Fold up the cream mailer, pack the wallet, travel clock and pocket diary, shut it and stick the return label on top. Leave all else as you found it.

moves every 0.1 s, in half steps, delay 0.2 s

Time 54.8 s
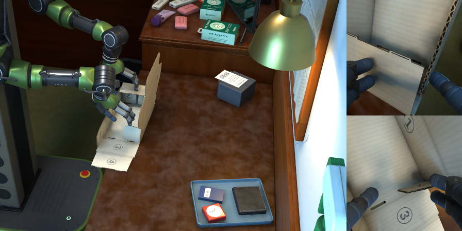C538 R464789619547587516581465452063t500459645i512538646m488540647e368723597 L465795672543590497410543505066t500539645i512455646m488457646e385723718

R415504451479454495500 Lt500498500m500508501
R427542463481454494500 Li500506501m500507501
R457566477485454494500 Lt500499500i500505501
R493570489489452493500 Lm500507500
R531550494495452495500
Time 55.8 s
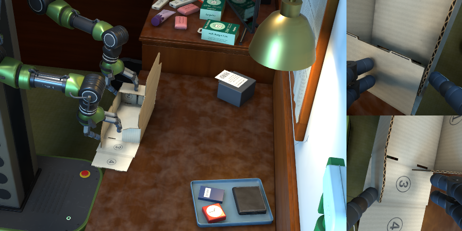C538 R455794606542585532587452514064t500459645i512540646m488540647e364722601 L465795672543590497410544505065t500538645i512455646m488457646e385723718

R546496589512454502500 Lm500506501
R529498595513456506500 Lt500499500
R506502590509458509500
R488504578506462511500 Lm500507501
R477506559502468512500t500502500 Li500506501
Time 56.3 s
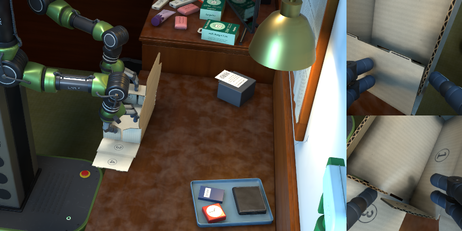C538 R468793619528582550579451536065t500458645i512540646m488540646e381724598 L465795672543590497410543505066t500539645i512455646m488457646e385723718

R475506544499476510500
R483504524t500502501
R491502511501492504500
R497500504
hold
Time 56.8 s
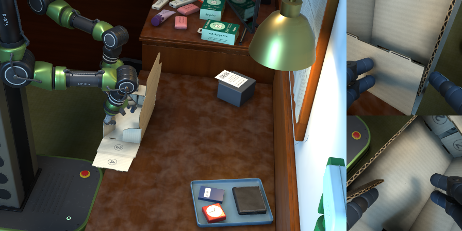C538 R464794630513582555574455550063t500459645i512540646m488540646e387725598 L465795672543590497410543505066t500539645i512455646m488457646e385723718

Rt500499500 Lt500498500
Lm500508501
Li500507501
Rt500499499 Lt500497500
R502502500
Rt500499499
R504502499
Rt500498500
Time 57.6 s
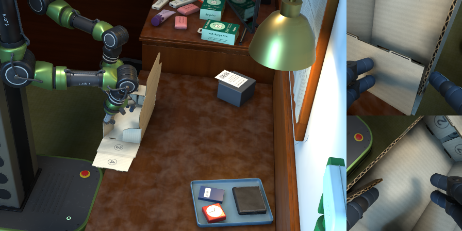C538 R463794631510582556573456552063t500460645i512540646m488540646e387725598 L465795672543590497410543505066t500539645i512455646m488457646e385723718

R502502500
hold
hold
R516482502503508496500t500493500i500506500m500506500
R529464502507516489500t500482500i500515500m500514500 Lt500498500i500506501
R524442497504528481500t500472499i500522500m500522500
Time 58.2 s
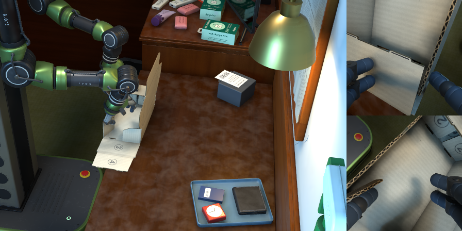C538 R464794631510582556573456552064t500459645i512540646m488540647e387725598 L465795672543590497410543505066t500539645i512455646m488457646e385723718

R507432491497534478500t500466496i500524500m500526500
R492432485491538477500t500468493i500517501m500522500
R481440480487540477500t500481494i500513499
R468454474485542478500t500492497 Lt500496499i500507500
R451468466485544478500t500499500 Lt500495499i500509500m500510500
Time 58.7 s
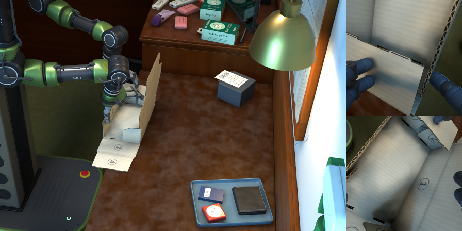C538 R467784630529580553575447539126t500421643i512567647m488570647e379724597 L465795672543590497410543505066t500539645i512455646m488457646e384723718

R429476453485544478500t500502502
R411484439485544480500t500504502i500501500
R404502426486540482500t500508504
R405526418488538483500t500507503
R408550415488534487500t500505502
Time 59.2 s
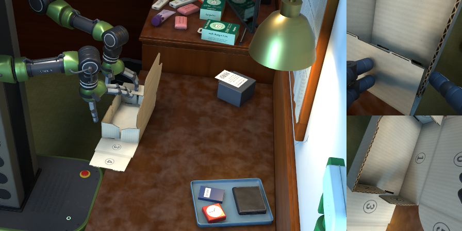C538 R455777621555578530576438522126t500418643i512574646m488575647e357719593 L465795672544590497410544505066t500539645i512455646m488457646e385723718

R414566416489532489500
R417580422489532489500
R420590430486534488500
R424600441486534486500 Li500508501
R429610453486534484500 Lt500497500i500507501m500509500
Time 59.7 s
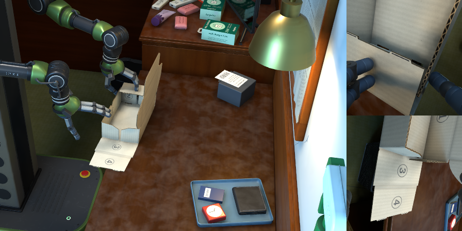C538 R438788604567574510573433509126t500425646i512574646m488575647e334708594 L465795672544590497410544505065t500538645i512455646m488457646e385723718

R443612463488532483500
R458610469488528485500
R474606473490528485500 Lm500509500
R487602476490526485500 Lt500498500
R497598480492526485500 L500518502
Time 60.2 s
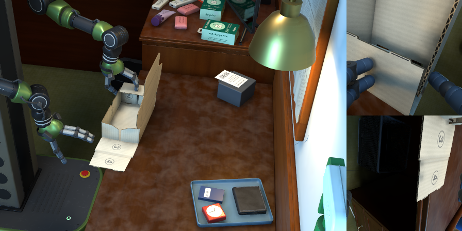C538 R427807596574567490567426501126t500425646i512574646m488575647e331705583 L465795672544590497410544505065t500538645i512455646m488456646e385723718

R506592485492526487500
R507572491494520489500
hold
hold
R502506500500504500500
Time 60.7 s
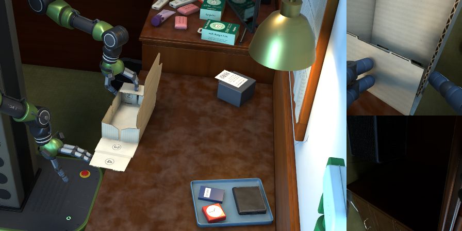C538 R426826591577558473559419495126t500425646i512574646m488575647e355713565 L465795672544590497410544505066t500538645i512455646m488456646e385723718

hold
hold
R500502502t500501500i500498501m500499500
R493510507500504500500t500509500i500490501m500490500
R489516509500506500500t500512499i500488500m500488499
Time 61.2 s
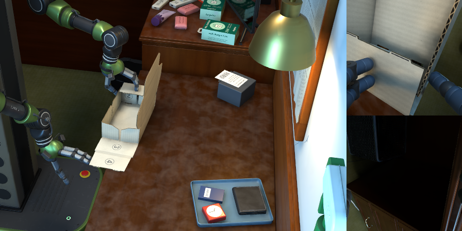C538 R426828591577557471558419494126t500425646i512574646m488575647e358714565 L465795672544590497410544505066t500538645i512455646m488456646e385723718

R503516506t500510499i500489499m500490499
R522514497500502498500t500510499i500490499m500490499
R537508491499498496500t500512500i500489500m500489500
R545506488499496494500t500512500i500488500m500488500
R549504486499494494500t500512500i500488500m500488500
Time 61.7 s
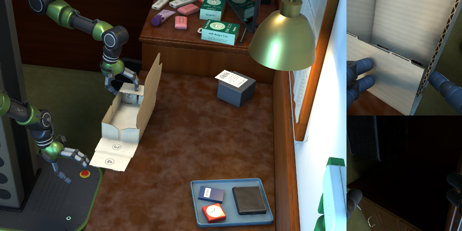C538 R426830592577557470557418492101t500440645i512558647m488558647e363715565 L465795672544590497410544505066t500538645i512455646m488457646e384723718

R544500484499494494500t500512500i500488500m500488500
R532490486497490494500t500505500i500497500m500497500
R519472488497488494500i500499500m500499500
R509448489499484496500t500504500i500497500m500497500
R504430487500480498500t500514498i500489499m500489499
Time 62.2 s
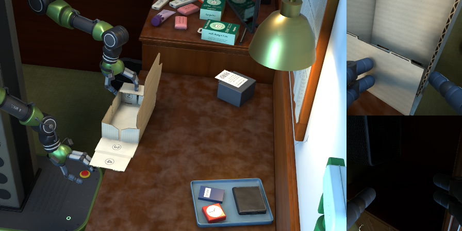C538 R434830589580553473554416495071t500456645i512544647m488544647e352717583 L465795672544590497410544505066t500538645i512455646m488456646e385723718

R505424489500478498500t500501500i500499500m500499500
R509422493500474498500t500499500i500500501m500499500
R514416502500472500500i500503501m500502501
R517408510498470500500i500502500
R521404523500468502500i500503499
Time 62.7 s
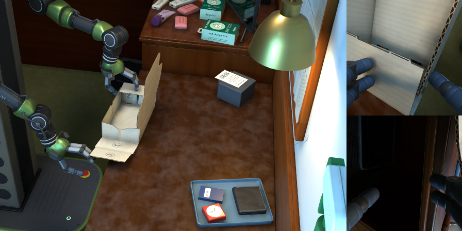C538 R435817587584553484554416502062t500460645i512539647m488540646e339712601 L465795672544590497410544505066t500538645i512455646m488456646e385723718

R523404535502466502500
R529412549506464501500
R532420562510460501500i500504500
R537432582514460502500
R541440600515460504500i500504500m500500499
